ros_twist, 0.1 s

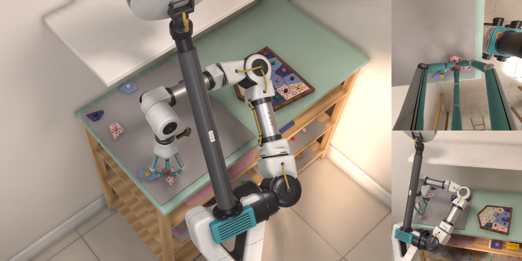R 431 76 58, 0 0 -100, -92 39 0, 11, tips 0 -11 199, 11 7 199, -10 6 199. Base. Camera -341 362 1445, 52 -26 -81, -45 -89 0

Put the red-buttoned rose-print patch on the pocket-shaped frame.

twist: {linear: {x: 0.243, y: -0.128, z: -0.003}, angular: {x: 0.02, y: 0.01, z: -0.69}}
gripper: {position: 0.000}
thumb: {thumb_x: 0.000, thumb_y: 0.000, thumb_z: 0.000}
index: {index_x: 0.000, index_y: 0.000, index_z: 0.000}
middle: {middle_x: 0.000, middle_y: 0.000, middle_z: 0.000}
cmd_vel: {linear: {x: 0.000, y: 0.000}, angular: {z: 0.00}}
